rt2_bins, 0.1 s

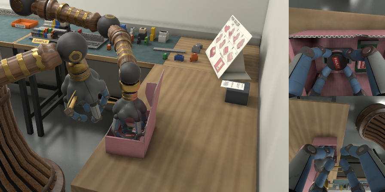R 698 -323 1117, -3 35 -94, -75 61 25, 30, tips 0 -25 179, 25 0 179, 0 25 179, -25 0 179. L 756 -106 894, 0 0 -100, -76 65 0, 47, tips 0 33 178, 32 0 179, 0 -34 179, -35 0 178. Base. Camera 1129 -1170 1707, -25 84 -49, 95 30 2

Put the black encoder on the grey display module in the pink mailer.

0 128 128 128 128 128 128 217 128 128 128 128 128 128 128 128 128 128 128 128 128 127 127 128 128 128 211 128 130 129 132 128 130 127 124 130 124 128 130 128 128 128
